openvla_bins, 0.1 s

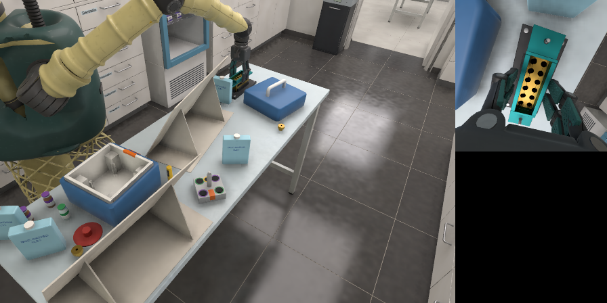R 57 -381 1473, -4 74 67, -83 -40 39, 60. Base. Camera 1589, 4 -74 -67

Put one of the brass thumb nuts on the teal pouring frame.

128 126 127 128 128 128 147 128 128 128
